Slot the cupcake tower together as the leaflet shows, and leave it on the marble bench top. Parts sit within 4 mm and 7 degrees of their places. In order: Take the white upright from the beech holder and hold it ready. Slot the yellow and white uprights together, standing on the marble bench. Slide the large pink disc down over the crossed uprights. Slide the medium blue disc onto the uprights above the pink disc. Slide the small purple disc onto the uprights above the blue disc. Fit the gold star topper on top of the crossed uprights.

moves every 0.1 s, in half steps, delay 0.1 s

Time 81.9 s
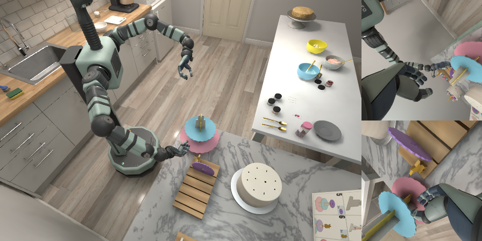C552 R502723381563507578514597480023t512521604i517557605m504557605r490557602e413648362 L507667461548539421588481544019t513477605i518445605m504445605r489444602e452623538

R508484472447510518500
R510486471447510518500
R513486471447510518500
R511488473450510518500
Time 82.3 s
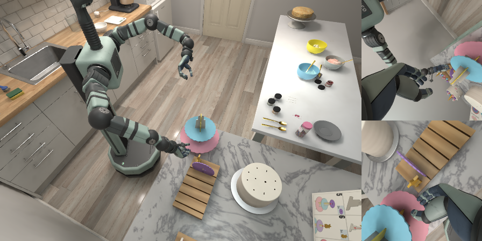C552 R504721374564542564499584445023t512521604i517557605m504557605r490557602e416637364 L507667461548539421588481544019t513477605i518445605m504445605r489444602e452623537

R511488473450510518500
R512488474447510518500
R512490474447512518500
R512490474449512516500
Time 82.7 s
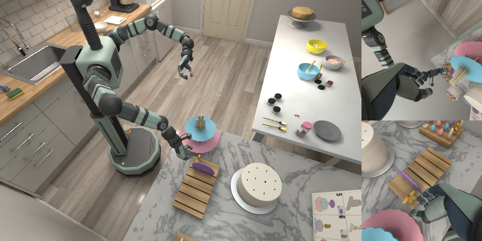C552 R507720367561570538485557419023t512521604i517557605m504557605r490557602e428628374 L507667461548539421588481544019t513477605i518445605m504445605r489444602e452623537

R514490476449510516500
R514492476449510516500
R512492477450510518500
R511494475448510519500
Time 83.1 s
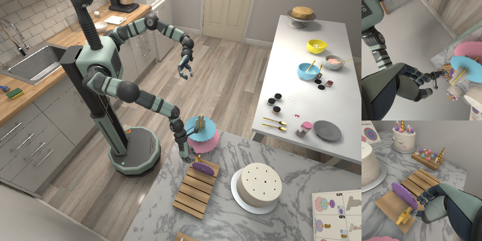C552 R510720360552585504473520406023t512521604i517557605m504557605r490557602e444627389 L507667461548539421588481544019t513477605i518445605m504445605r489444602e452623537

R509494482459508513500
R503496495
R499496498496502501500
hold
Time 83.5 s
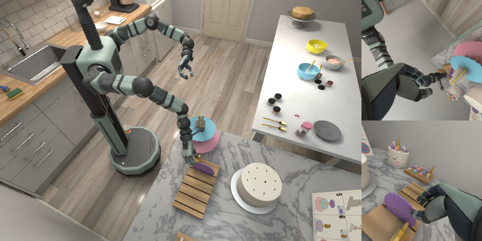C552 R513719355543587477468492406023t512521604i517557605m504557605r490557602e453634402 L508667461548539421588481544019t513477605i518445605m504445605r489444602e452623537

R496498501
R503512500
R516536494497500500500
R522548489
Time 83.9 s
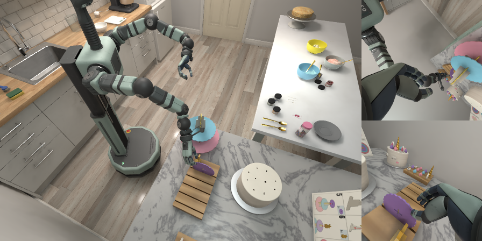C552 R513720355543587477467492406023t512521604i517557605m504557605r490557602e454636403 L507667461548539421588481544019t513477605i518445605m504445605r489444602e452623537

R521546491
R513530494
hold
R497498500
